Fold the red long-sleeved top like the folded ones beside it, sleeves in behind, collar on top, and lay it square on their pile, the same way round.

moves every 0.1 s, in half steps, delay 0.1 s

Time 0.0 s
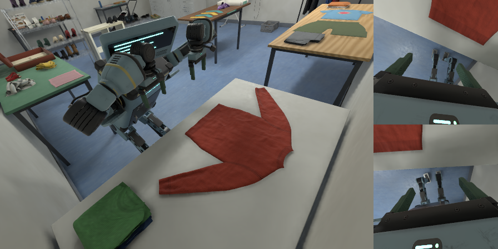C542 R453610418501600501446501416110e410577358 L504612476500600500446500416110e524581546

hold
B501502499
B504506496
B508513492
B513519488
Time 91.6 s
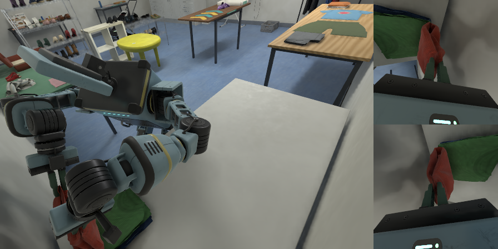C542 R394613311498582443561546565009e332580384 L418613289443582494439454435009e495597346

R519522520495500504500 L521522520
R522522522497500503500 L522524522497500503500
R520522522497500503500 L522524522497502503500
R519524520497502503500 L522524522495502504500
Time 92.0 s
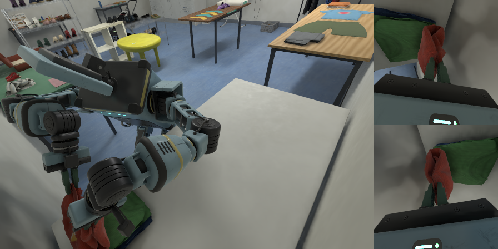C542 R398618315496580441559550564009e332581384 L422618293441580492441450436008e504601349

R517524517495502504500 L518524519e536512520
R514524514495500504500 L515524516497500503500e531510518
R512526515495500504500 L512526515495500504500e531516518
R512528515495500504500 L514528514495500504500e528516517
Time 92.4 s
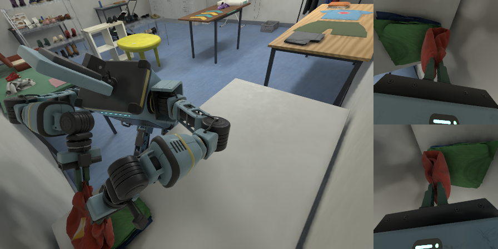C542 R402623319494579438558553562009e334581383 L426623297439579490442447438008e512604353

R513528512496502506500 L514528514495502504500
R511528513496502506500 L513528512495502504500
R511526513495500504500 L513528512495500504500
R508522510 L508524510
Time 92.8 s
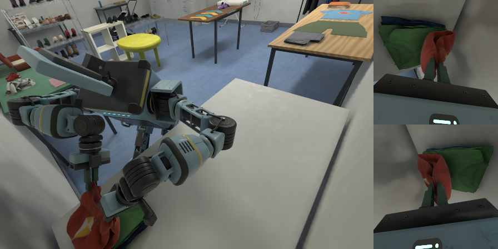C542 R405631323491576436556557560009e337583382 L429630300436576487444443440008e519609358

R507516506498500501500 L505516507496500501500
R503508503 L503510503
hold
hold
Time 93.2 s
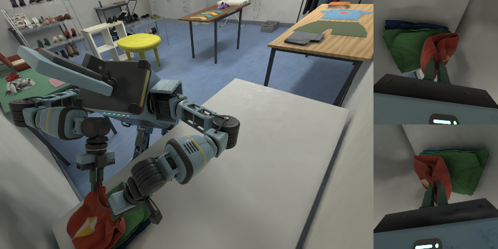C542 R406633324491575435555558560009e338584381 L430634302435575485445441441008e521610360

hold
hold
Re500510496
Re495534487
R497502499e496554480
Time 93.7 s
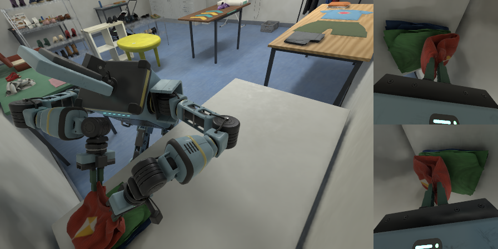C542 R406633324491575435555558560009e338584381 L430634302436575485445441441008e521610360

Re496562480
R498502501499500503500e502564482
Re505564485 Le500506500
Re510562487
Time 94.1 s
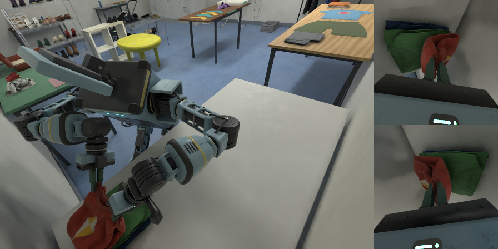C542 R406634324491575435555559560009e337597377 L430634302436575485445441441008e521610360

R500500500e512556491
R501508502 L501508504
R504516505497502503500 L505516507497502503500
R508522510495502504500e503486501 L508524510495502504500
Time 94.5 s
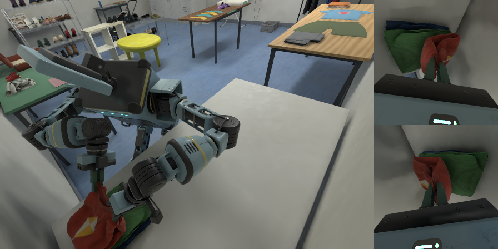C542 R406634324490575434555559559009e338609375 L430635302435575485445441441008e521610360

R510530513493500505500e503482501 L511530511493500505500
R507532512494500507500e504494500 L511534511493500505500
R509534512494500507500e508506499 L509534512494500507500
R511536511494500507500 L509534512494500507500
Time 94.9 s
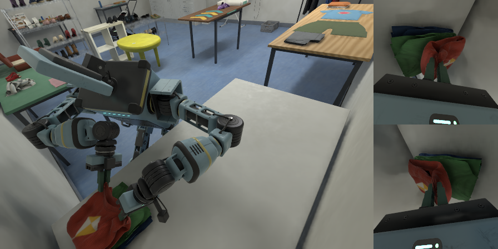C542 R408641327487571431552564556009e339607375 L432641305432572482447436444008e526614364

R510536509492500507500 L511536511492500507500
R508534510492502507500 L510536509492500507500
R508534510492502507500e517500500 L510536509491502506500
R507528506494500507500e513488501 L507530506493502505500
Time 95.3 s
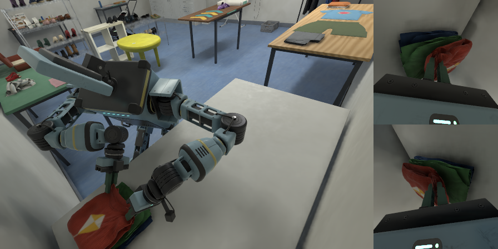C542 R410649329483567428549569553009e342610375 L434649307429567478451431447008e530617369

R504520505495500504500e513488501 L504522505495500504500
R501512502e504496500 L503514503
R500506500e500498500
hold
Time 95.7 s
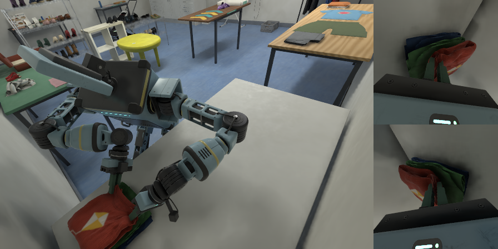C542 R411653330482564426548572551009e345608375 L435652308427564477453428450009e533618372

hold
hold
hold
hold
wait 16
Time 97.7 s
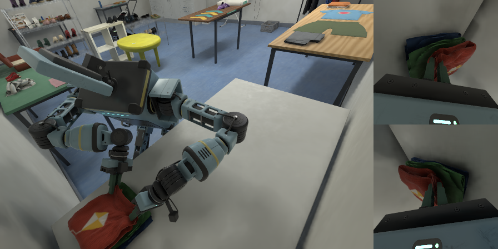C542 R411653330482565426548572551009e345607375 L435653308427564477453428449008e532618372

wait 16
R497496497500500500511 L497498497500500500512
R493492494500500500523 L495494493500500500524
R493492494 L493490492
R495492493500500500511 L493492494500500500510
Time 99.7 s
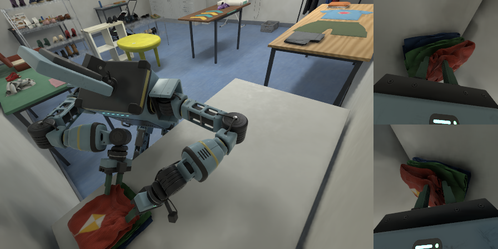C542 R410652329482565426548572551032e344607375 L435652307427564477453428449032e532618371

R496494495 L496494495
R496494495 L498494494
hold
R500500500
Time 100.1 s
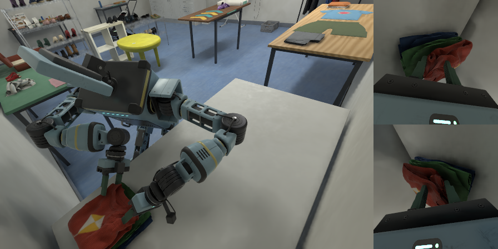C542 R409650328482565426548572551042e343606375 L434650306427564477453428449042e531618370

R507500508504500499500 L505500507503500497500
R514500514507500495500 L512500515506500493500e504486505
R519498520509500490500 L520498522509500490500e506488509
R523498525512500487503 L523496525513500489503e505492507
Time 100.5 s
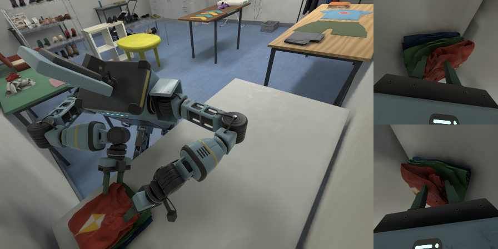C542 R411650330484568428549569553042e344606375 L435650308429567479450431447042e531617370

R522496523514500486500 L522498523515500488500
R518496519515500488500 L518494519515500488500
R515492516515500488500 L516490517514500486500
R515492516514500486504 L513490516514500486504
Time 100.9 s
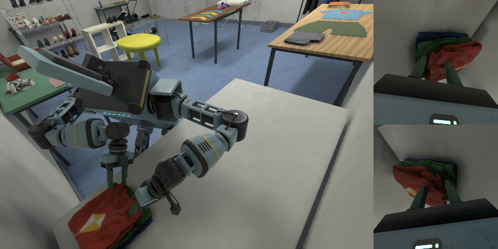C542 R416649335491576436556558560045e344608375 L440649313436576486444442440045e532615372

R514488514514500486500 L512488515515500488500
R511486511513500489500 L511486511515500488500
R507484508513500489500 L507484508515500488500
R505480507512500487506 L504480505513500489506
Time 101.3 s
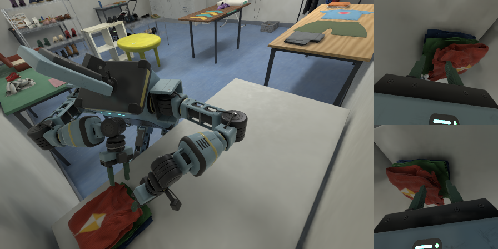C542 R419646338498583444561546565049e343609375 L443646316444583495439455435049e531613370

R504472505511498489500 L503472503511500489500
R501466504510498492505 L503464503509500490504
R499456503510500492500 L503456501509500490500
R498448501510500492504e495468504 L501448497510500492504
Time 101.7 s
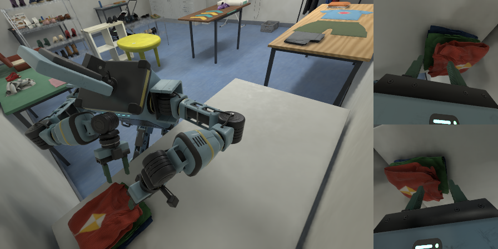C542 R419639339505587451563535569060e342608375 L444639316451587502436465431059e527611366

R496442500510500492500e490460506 L499440496510502492500
R496438500509500490500e491460506 L498438494508502493500
R496448500506500493500e494468507 L498448494506500493500e482482488
R495460498505500496500 L498462494505500496500e480480487
